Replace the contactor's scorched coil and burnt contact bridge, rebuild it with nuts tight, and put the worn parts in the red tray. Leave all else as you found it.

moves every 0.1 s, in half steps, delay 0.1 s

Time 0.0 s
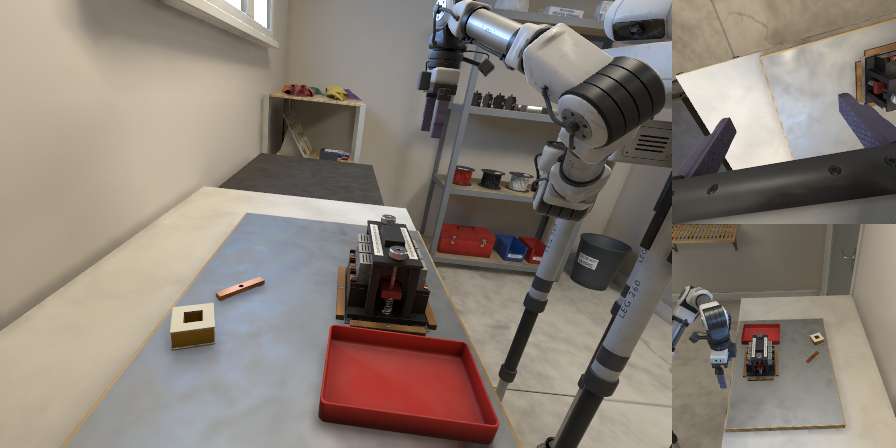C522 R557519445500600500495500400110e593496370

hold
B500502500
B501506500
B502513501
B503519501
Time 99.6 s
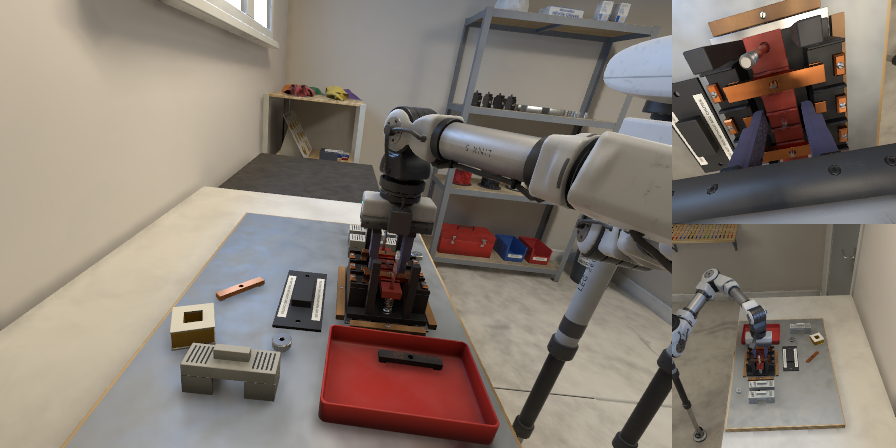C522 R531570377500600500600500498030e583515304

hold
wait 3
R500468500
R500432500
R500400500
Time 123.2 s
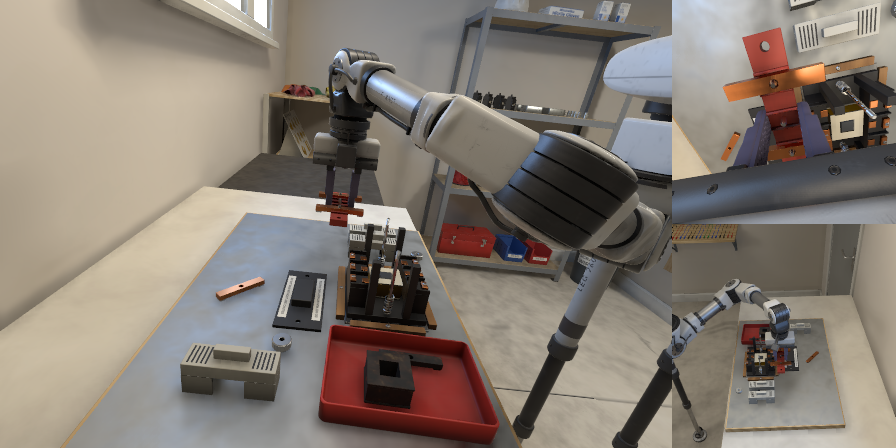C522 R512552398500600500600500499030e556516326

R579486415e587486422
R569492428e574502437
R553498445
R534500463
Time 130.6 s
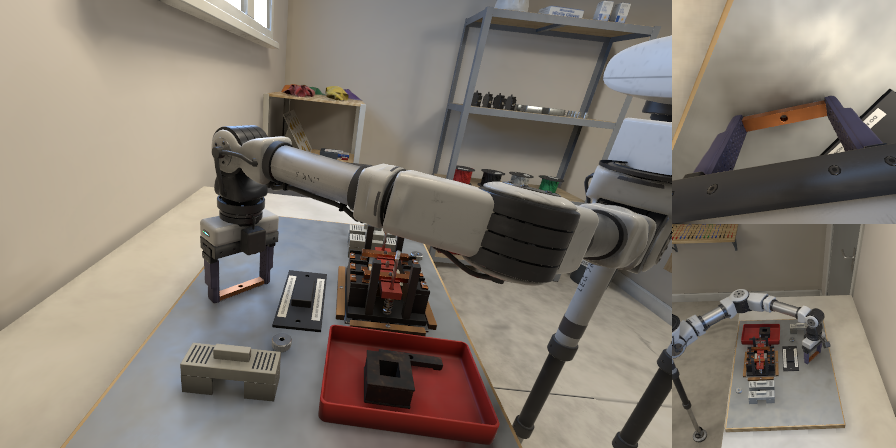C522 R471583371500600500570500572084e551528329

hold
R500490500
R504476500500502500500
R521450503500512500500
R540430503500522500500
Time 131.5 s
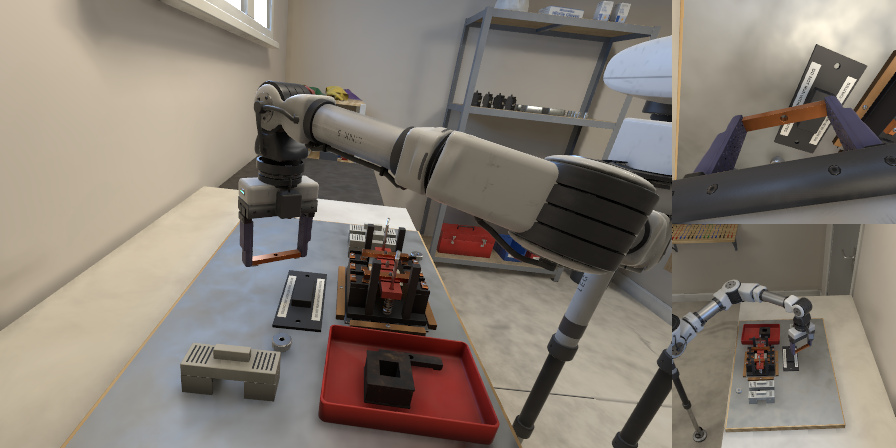C522 R491566373500600500588501547084e562519319

R610484509501544498500
R611488512501544498500
R609492511501542498500
R607496510499538497500e542512464
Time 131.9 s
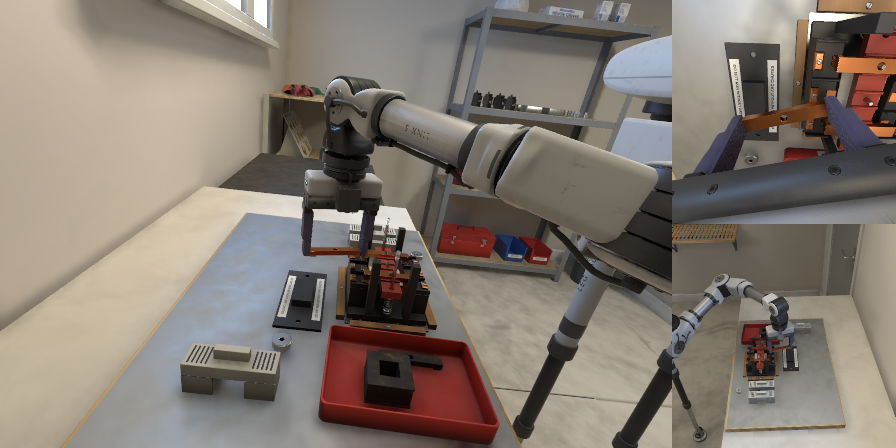C522 R514563375499600500599501516084e573518309

R588498508499528497500e534512472
R567500506501520498500
R544500504501514498500
R527500503501508498500
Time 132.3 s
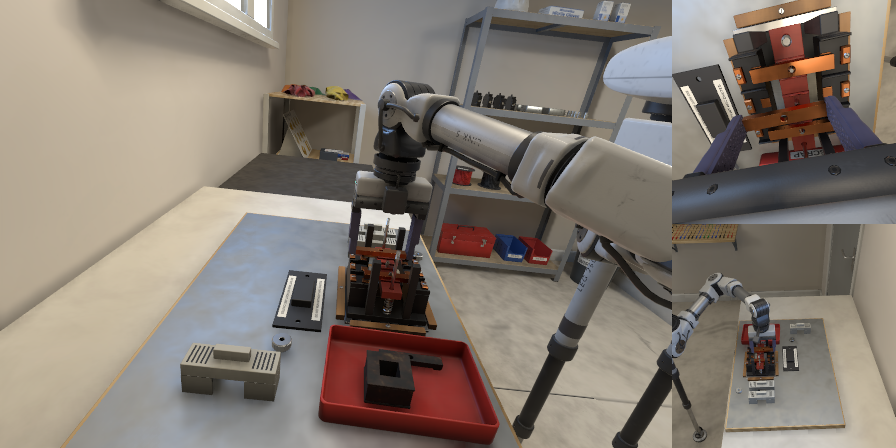C522 R530562377499600500600501499084e580520304

R513500501
R504500500
hold
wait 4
R500508500
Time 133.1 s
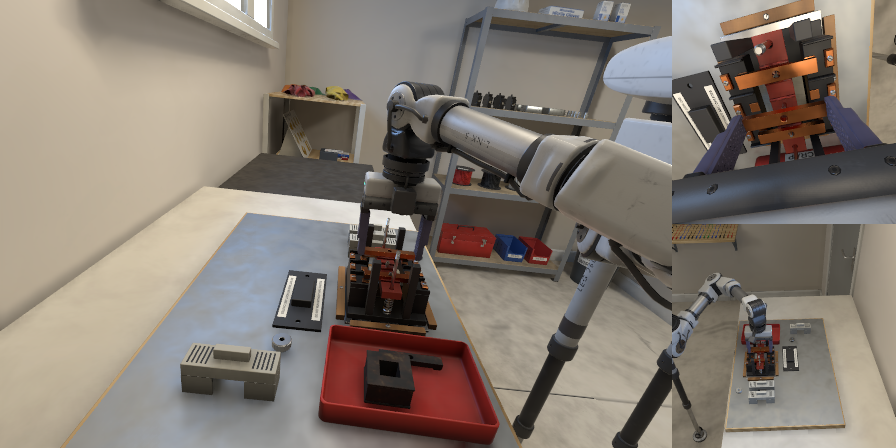C522 R531563377500600500600500498084e580520303

R502516501
R502522501
R500522500
R500520500
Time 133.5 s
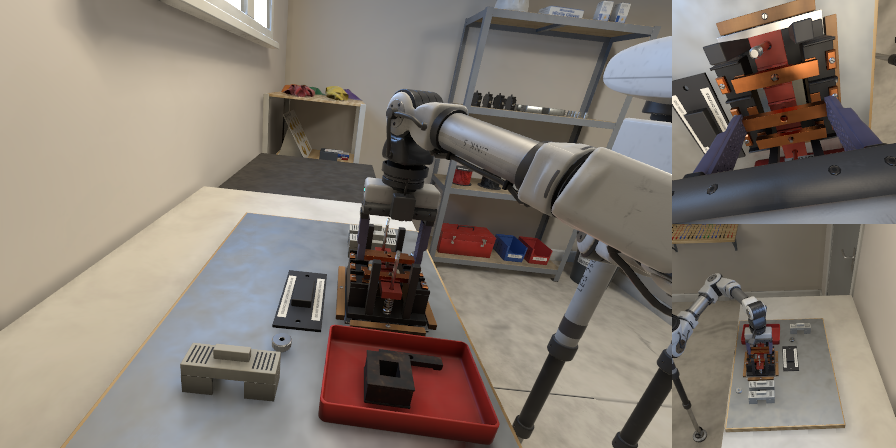C522 R532566377500600500600500498084e580522303

R500514500
R500506500
hold
hold
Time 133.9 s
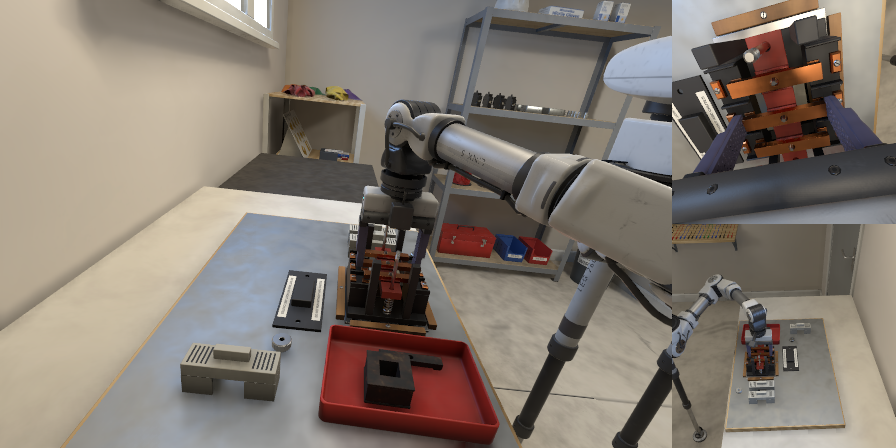C522 R531568377500600500600500498084e580523303

R500504500500500500510
hold
hold
hold
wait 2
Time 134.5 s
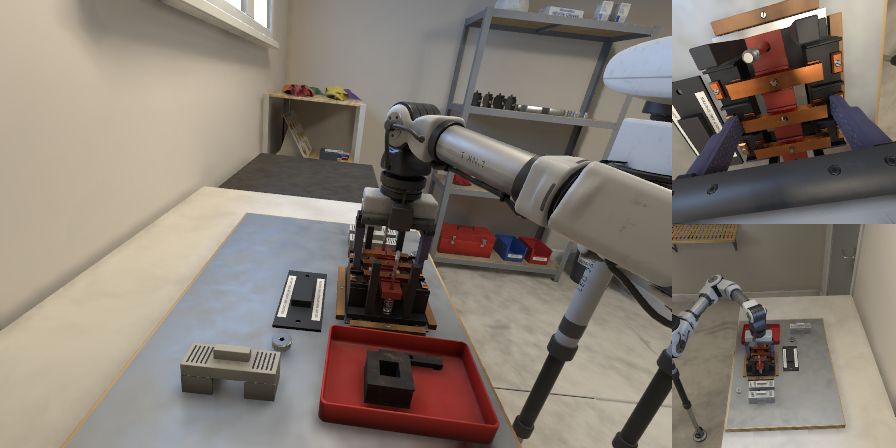C522 R531569377500600500600500498094e580523303

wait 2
R500486500
R500468500500500500460
R500450500500500500460
R500438504500496500460
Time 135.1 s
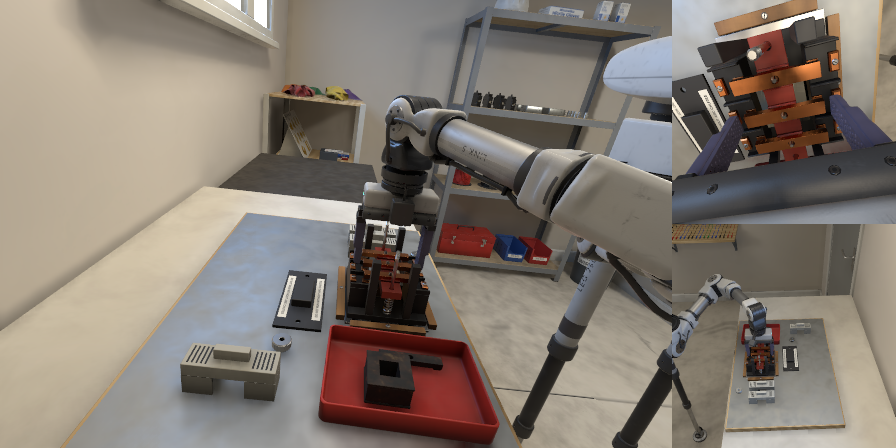C522 R531564377500600500600500498094e580520303

R498436523500472500500
R499444548500444500460
R498466574500420500460
R497486591500406500464e454450560
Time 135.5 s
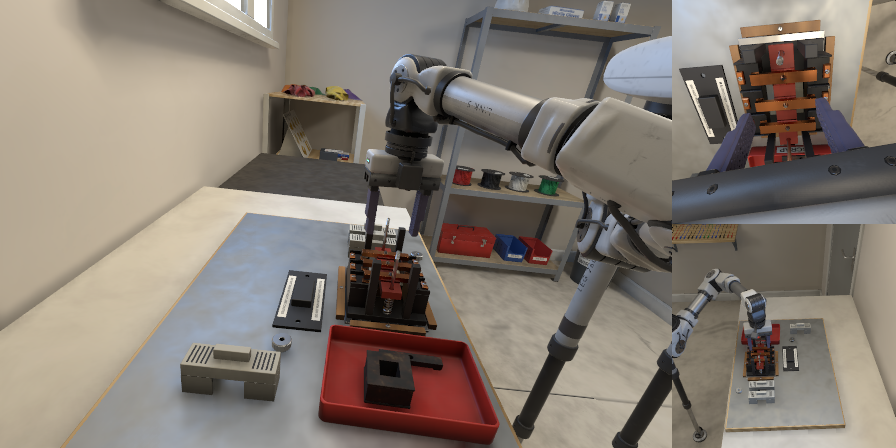C522 R531552384500600500596500527051e577507311

R497498597500398500500e438478562
R497504595500396500500e430502563
R498518589500400500500e432516560
R498532580502410501500e442522553
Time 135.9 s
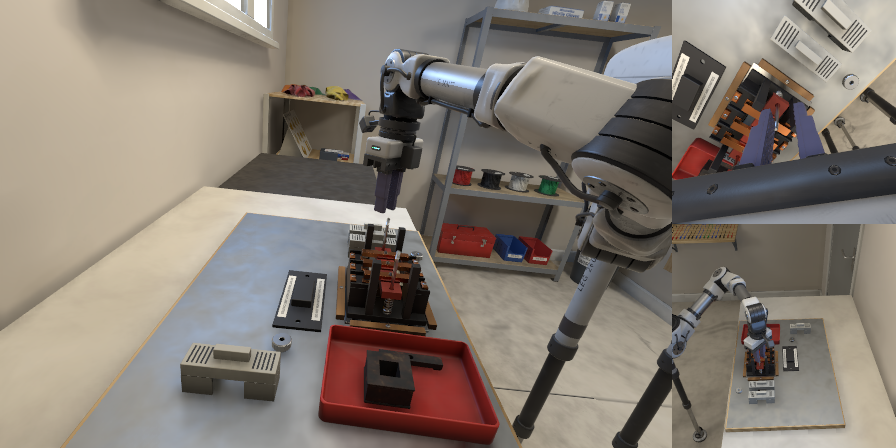C522 R531551402500600499560500580022e566505321

R498540554502430501500e465512535
R499544526500450500500e478520514
R500534509500468500500e484528502
R499524502502482501500e488530497
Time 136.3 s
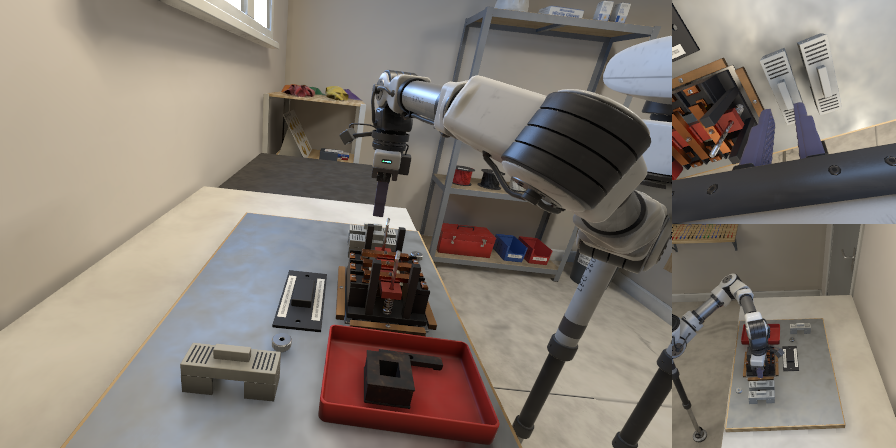C522 R530560415501600500508500600022e556510330

R500512500e495516496
Re498506499
hold
R500500500500500500500
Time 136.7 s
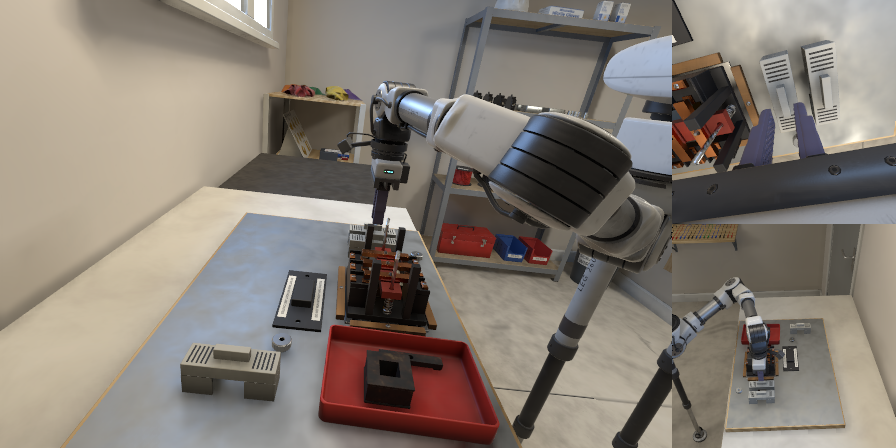C522 R530562415500600500502500600022e556513329

R500504500
R501520498
R501536498500498500500
R500538500
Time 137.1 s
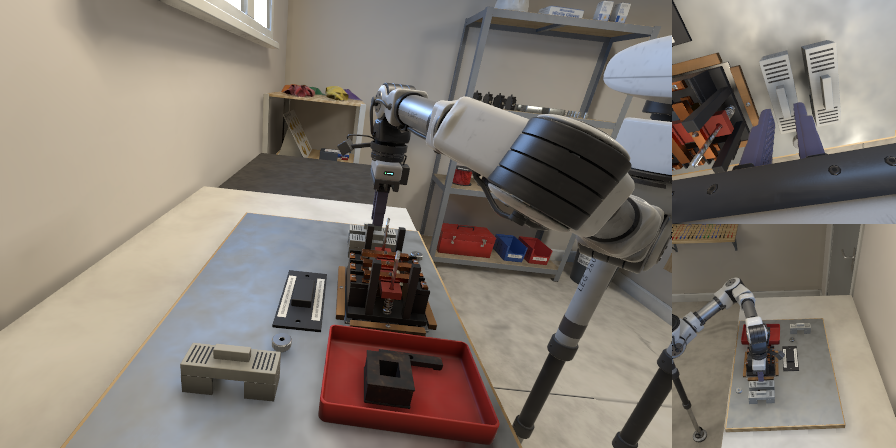C522 R530565415500600500502500600022e555514329

R500530500
R500520500
R500514500
R500508500
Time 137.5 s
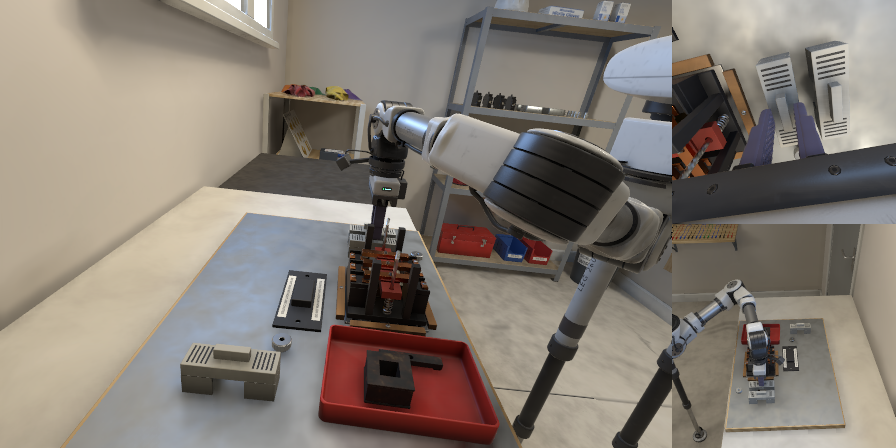C522 R530571415500600500501500600022e555516328

hold
hold
R500500500500500500478
hold
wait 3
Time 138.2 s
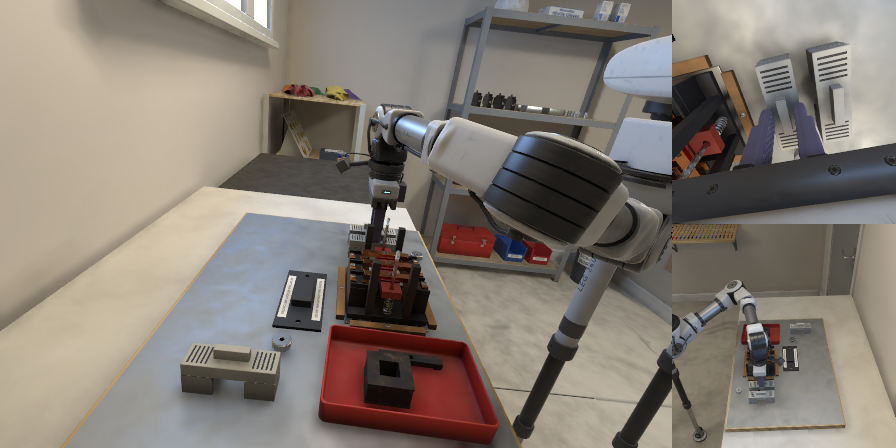C522 R530572415500600500501500600022e555517328

hold
hold
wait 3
R500490500
R500474500
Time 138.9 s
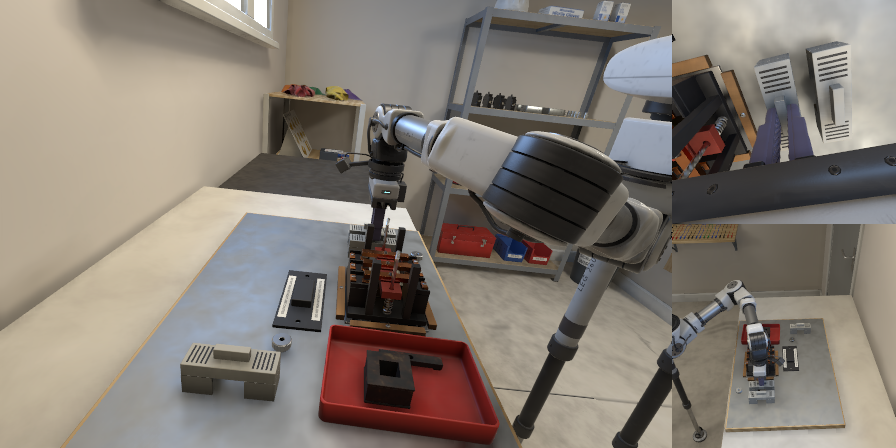C522 R530571415500600500501500600009e555516328

R500440496
R501408487
R501394468
R502398446e535472474
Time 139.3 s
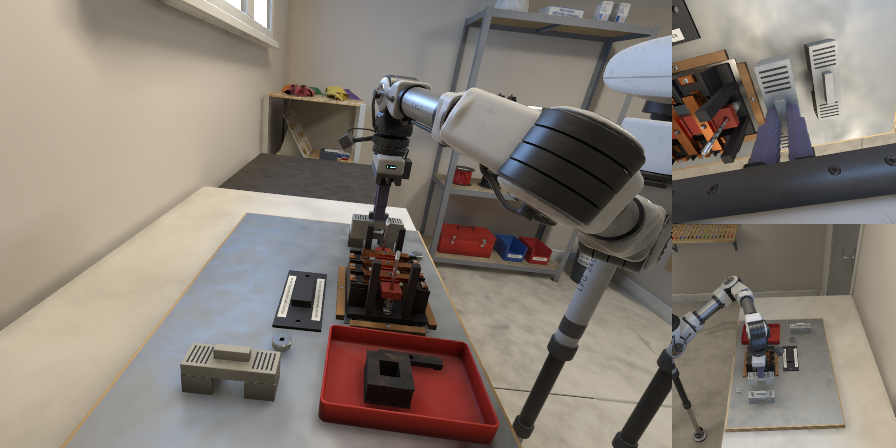C522 R530557413500600500501500600009e557511328

R503422418
R504452401
R504484408
R504508427498502499500
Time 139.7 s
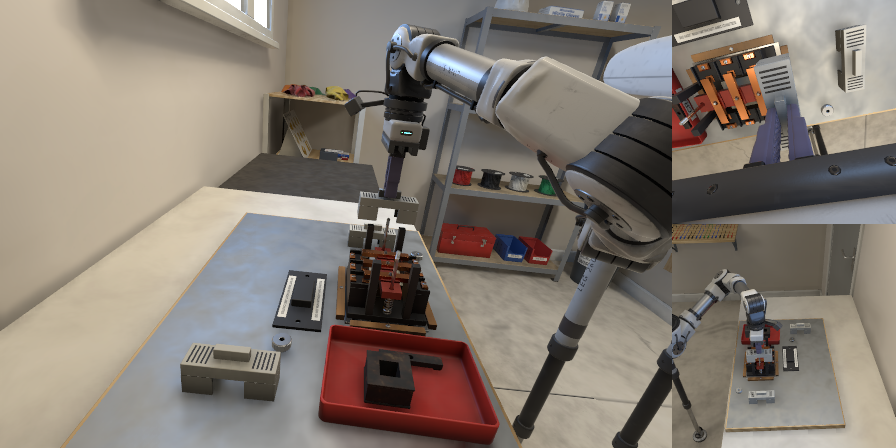C522 R531542392500600501501499600009e570509315

R501522459
R501524483
R500516496
hold
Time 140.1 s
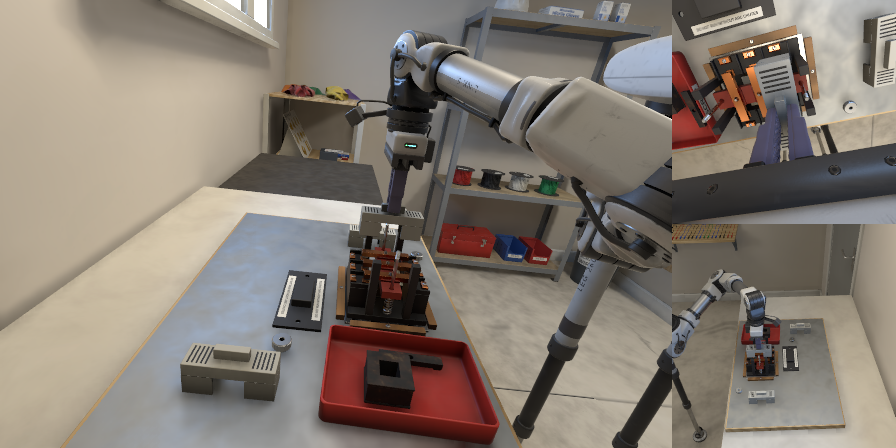C522 R532547387500600500502500600009e573512311

hold
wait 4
R500526500
R501550498
R501554498
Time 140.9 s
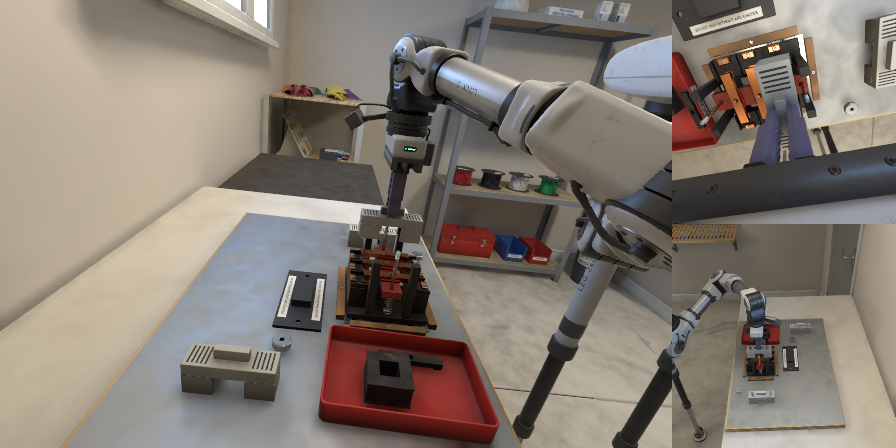C522 R532551387500600500502500600009e573515310

R501542498
R501530498
R500520500
R500510500
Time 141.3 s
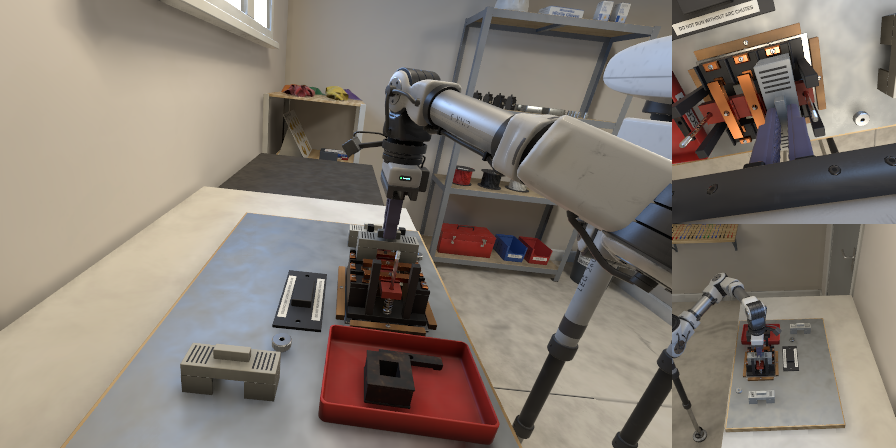C522 R532559386500600500502500600009e573518309

hold
hold
R500504500500500500510
hold
hold
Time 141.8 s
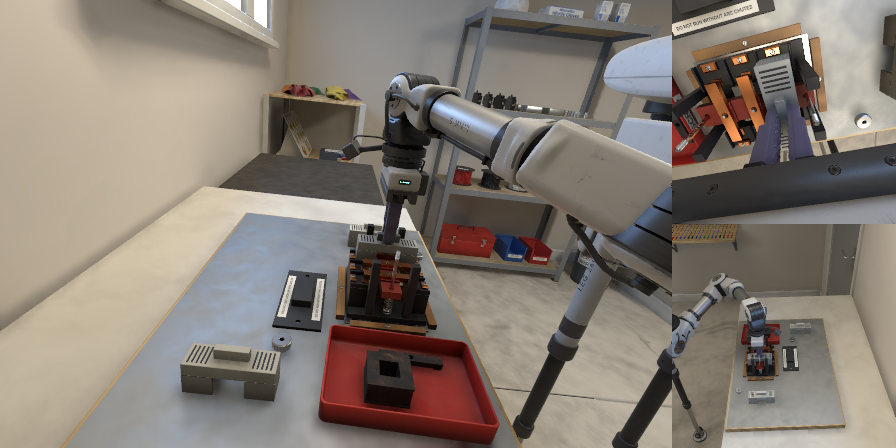C522 R532560387500600500502500600016e573518309

hold
hold
hold
R500484500
R500466500
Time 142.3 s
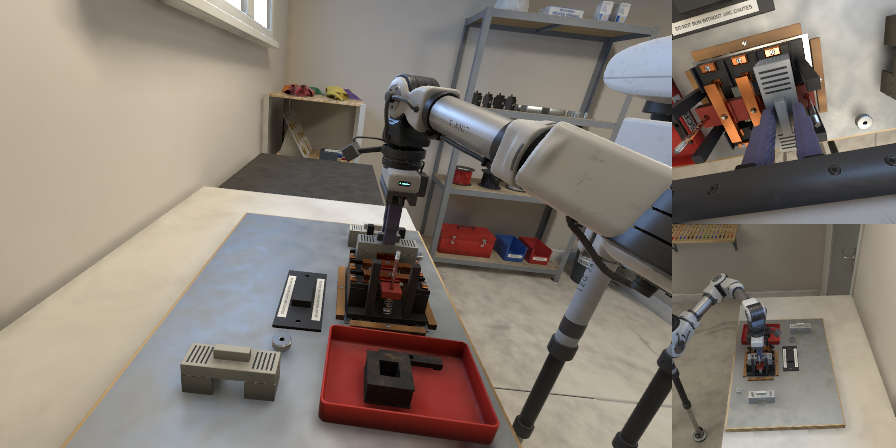C522 R532559386500600500502500600019e573518309

R500448500
R500434504500500500503e496474514
R499428528
R498436554
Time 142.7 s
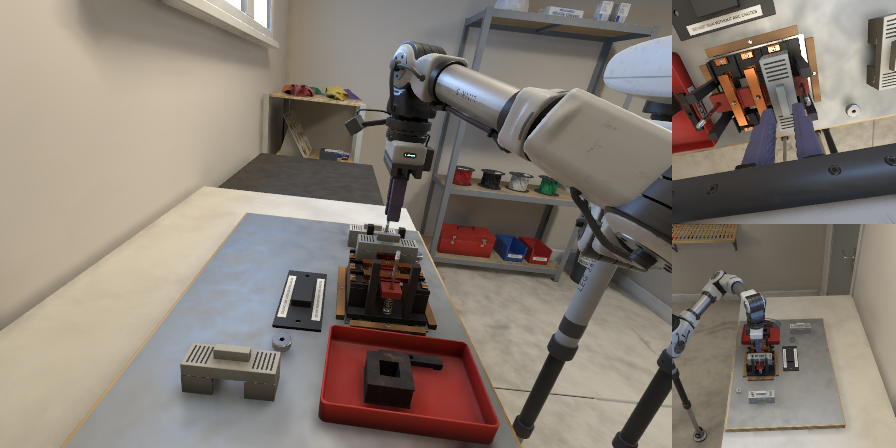C522 R532547387500600500502500600019e573514310

R498460584
R498490604
R497514610
R498530608
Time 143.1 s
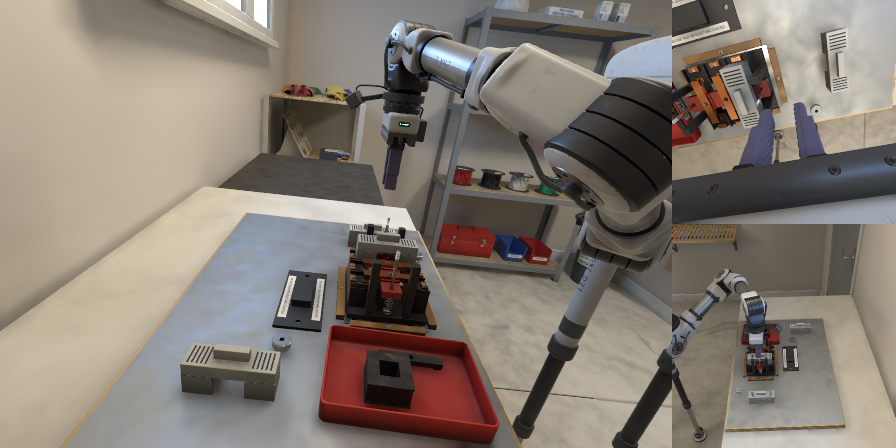C522 R531542409500600499502501600022e561504328

R498552598
R498572580
R497576551e466530533
R499568526
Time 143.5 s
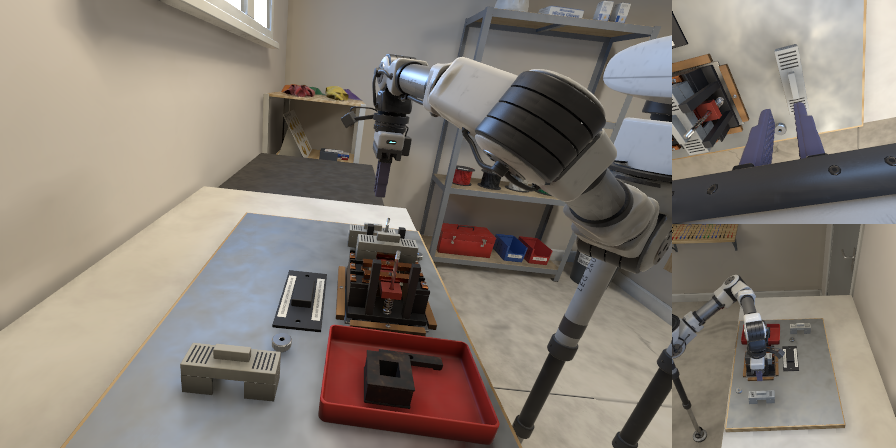C522 R531553426500600499502501600022e554504339

R500548509
R499530502
R500516500
hold
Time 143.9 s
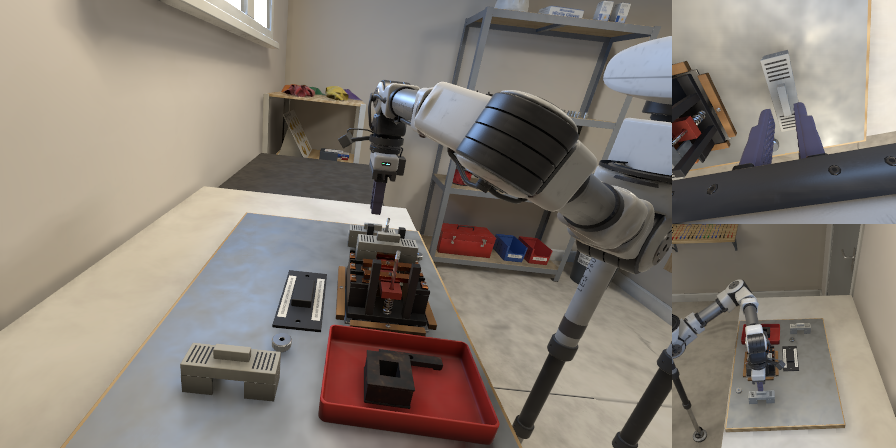C522 R530563428500600500502500600022e550509341

hold
hold
R500520500
R500538500
R500538500
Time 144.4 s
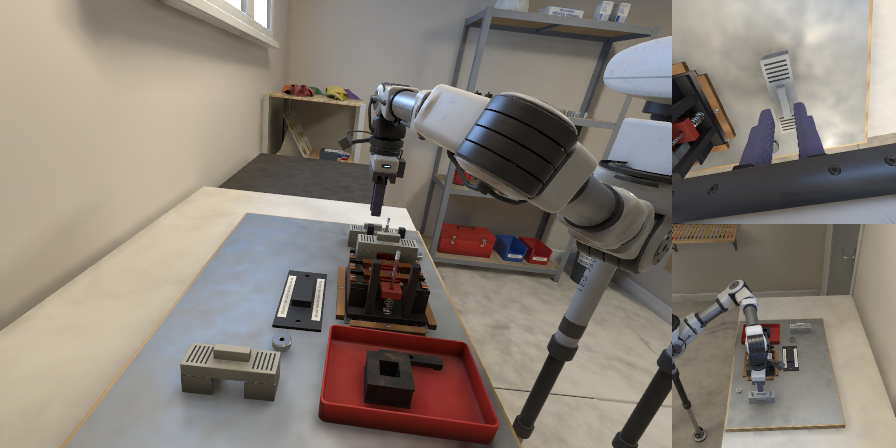C522 R530565428500600500502500600022e550511340

R500528500
R500520500
R500514500
R500508500
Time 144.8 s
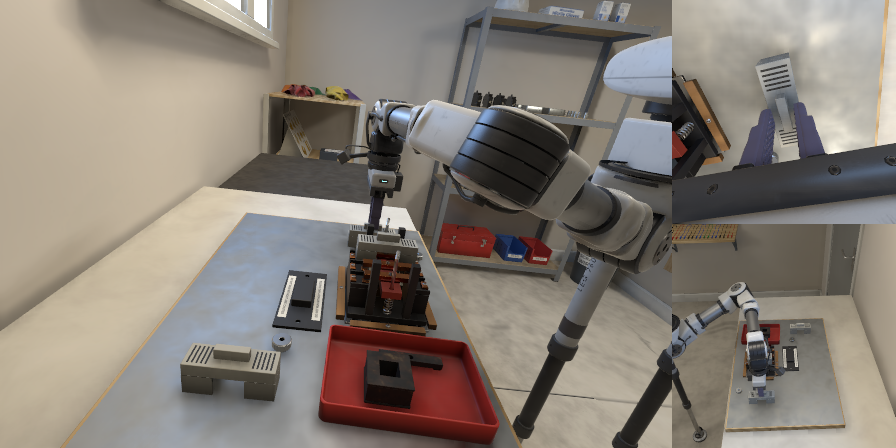C522 R530571428500600500502500600022e549513340

hold
hold
R500500500500500500478
hold
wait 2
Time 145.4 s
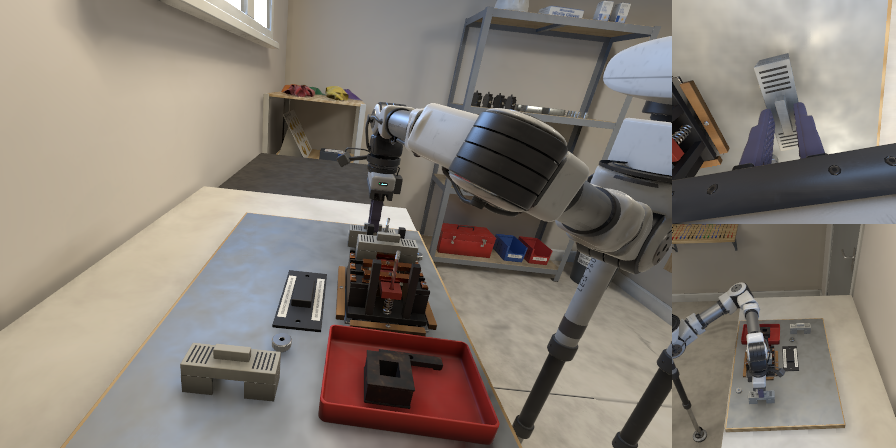C522 R530572428500600500502500600022e549513340

hold
hold
hold
hold
R500490500
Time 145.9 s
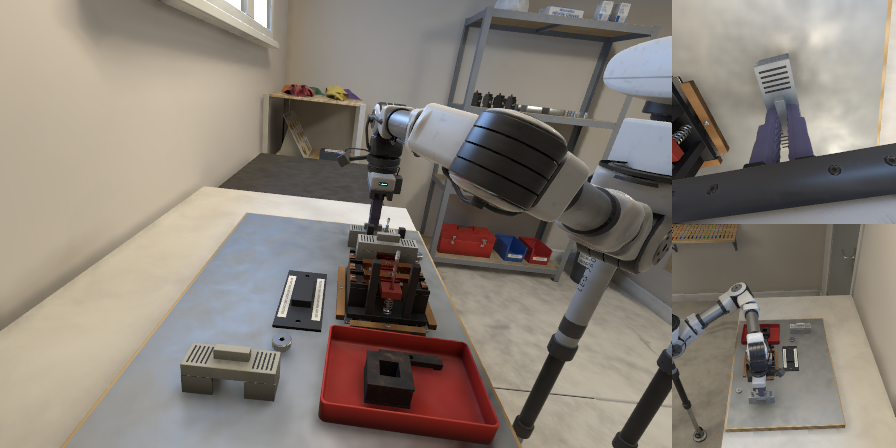C522 R530572428500600500502500600009e549513340

R501474498
R500444491
R501416483
R501406463
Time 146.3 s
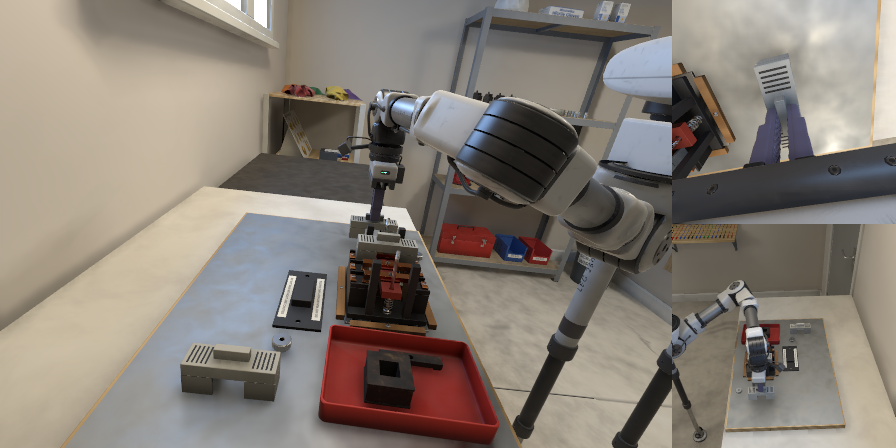C522 R530561426500600500502500600009e552508339

R500412441e536478457
R501430419e544490441
R501448404e550500432
R502464396
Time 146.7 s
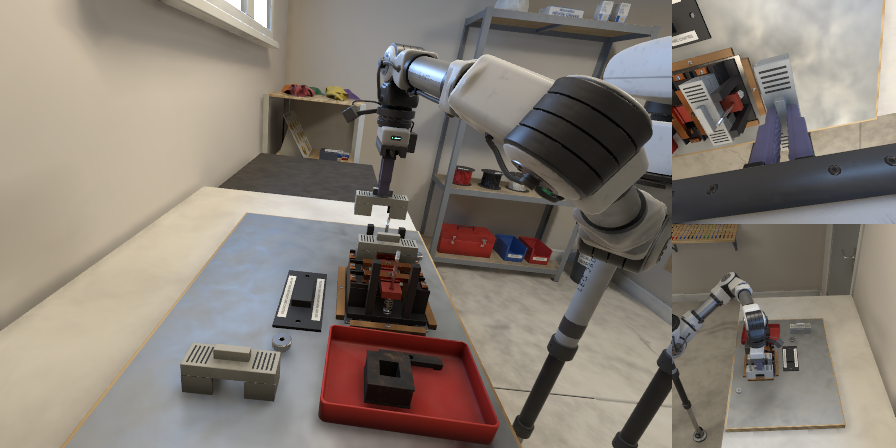C522 R531546412500600500502500600009e558505331

R502478392
R500488391
R500498395
R501508413
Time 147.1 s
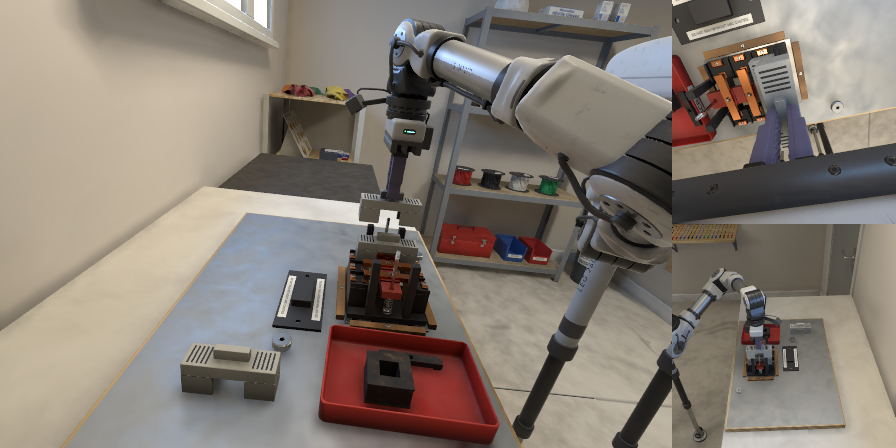C522 R531542386500600500502500600009e574510312

R502518437e542514464
R500522465e533496480
R500520485e522490490
R500512496e510492498
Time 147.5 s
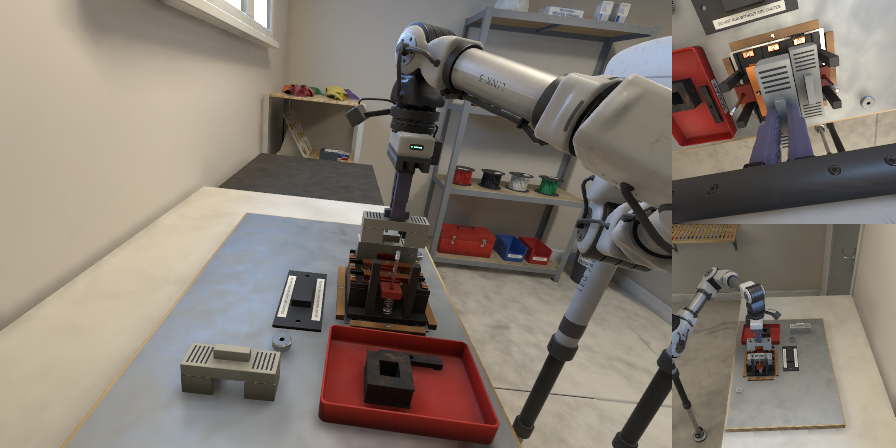C522 R532546377500600500502500600009e581511306

R500504500
hold
hold
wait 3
R500512500
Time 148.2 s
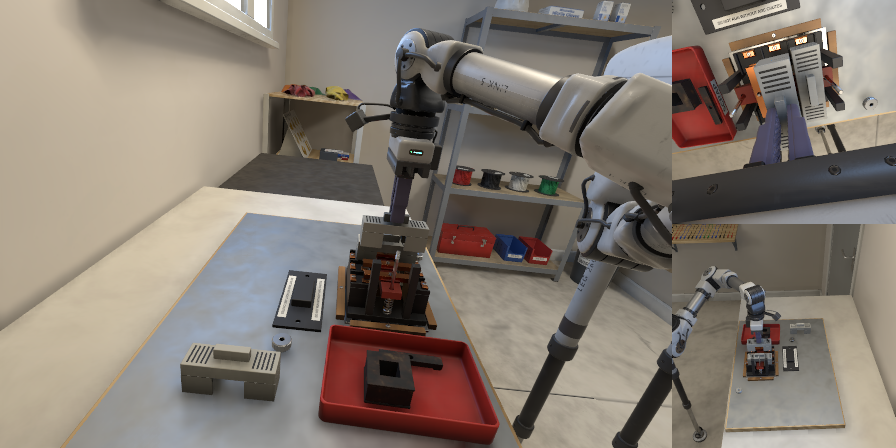C522 R532547377500600500502500600009e582510306

R500526500
R498532499
R500534500
R501536498
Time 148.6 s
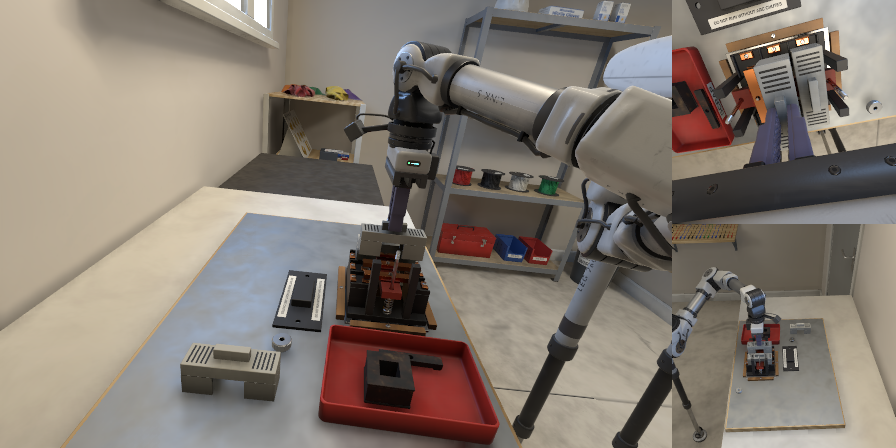C522 R531551377500600500502500600009e582512305

R501536498
R500528500
R500520500
hold
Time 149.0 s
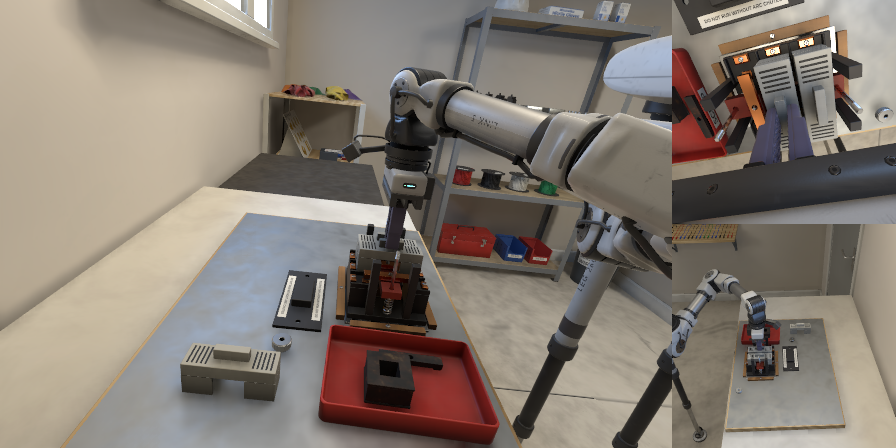C522 R531559377500600500502500600009e582515304

hold
R500504500
hold
R500504500500500500510
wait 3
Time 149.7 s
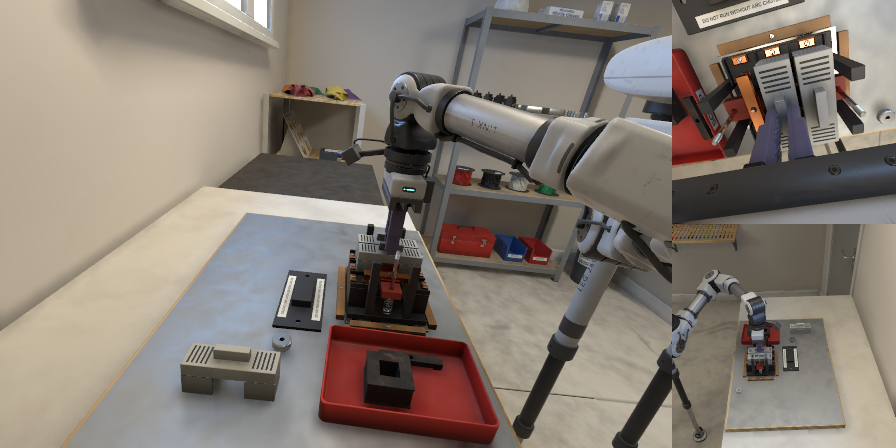C522 R531559377500600500502500600009e582516304

hold
hold
hold
hold
R500482500
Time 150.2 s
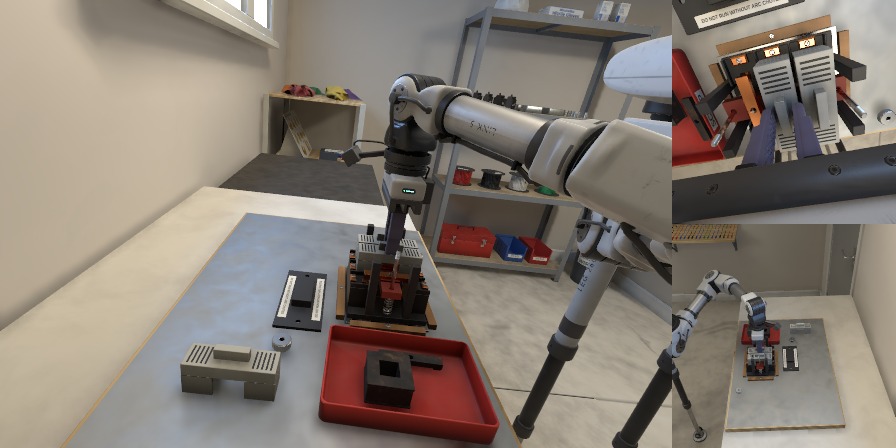C522 R531560377500600500502500600019e582516304

R497466497500500500503
R478458480
R458460457
R441474437
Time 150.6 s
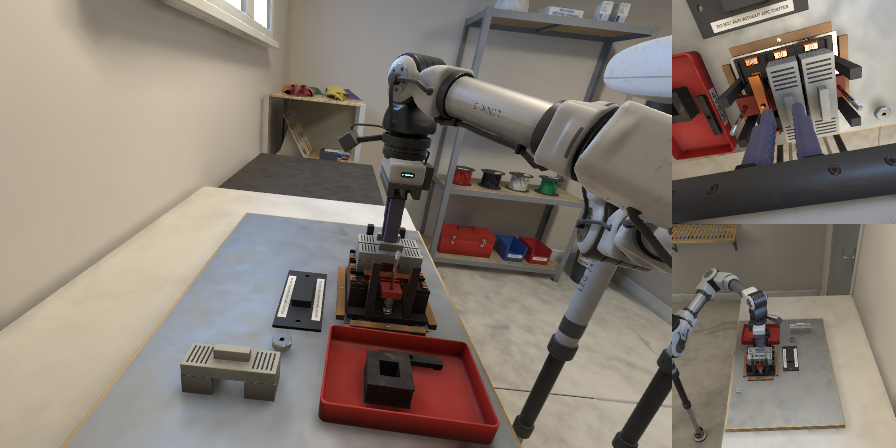C522 R527552372500600500502500600022e582513305

R430490425
R424500420
R422502420
R423504418e492492508
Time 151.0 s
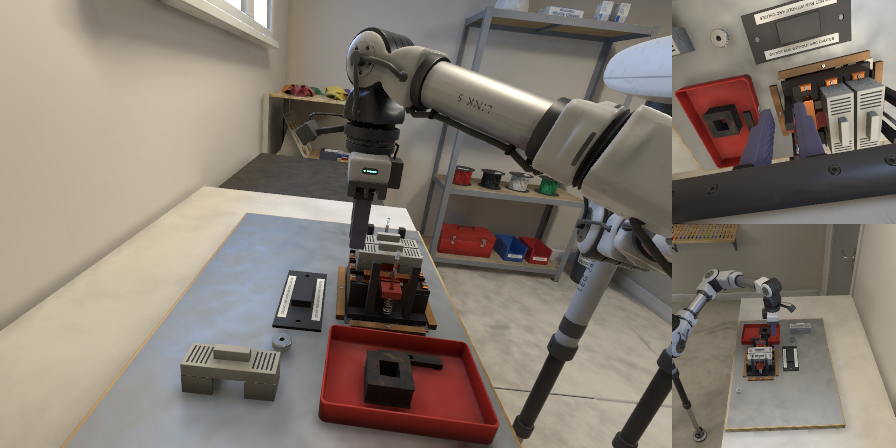C522 R513551358500600500502500600022e582515304

R423506418e491486511
R422510420
R424514420
R424522420
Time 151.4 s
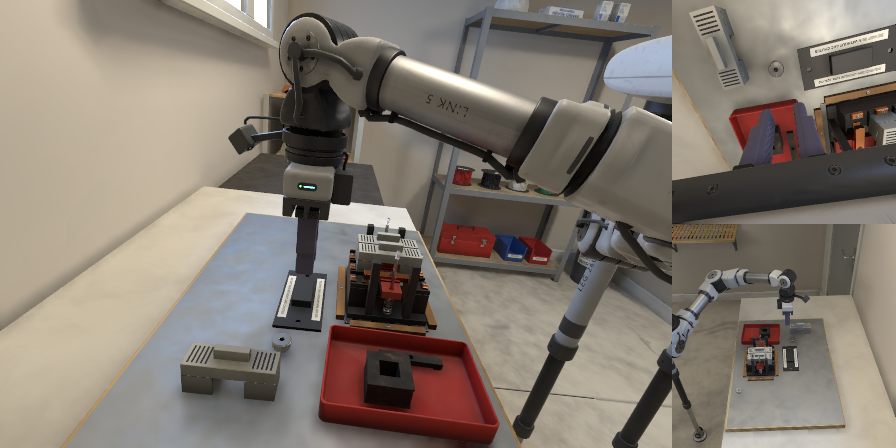C522 R495553338501600501502499600022e577515307

R428528425
R443534442
R461534461
R478530480
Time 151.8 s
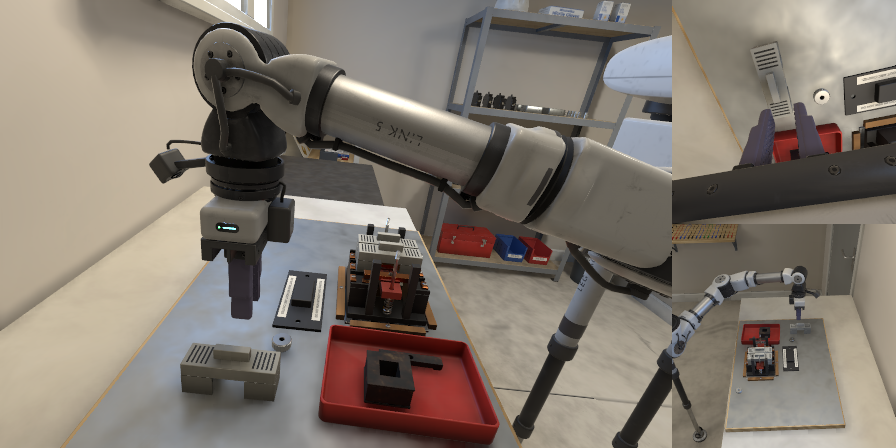C522 R484559325501600501502499600022e571519311

R491524491
R496514498
hold
hold
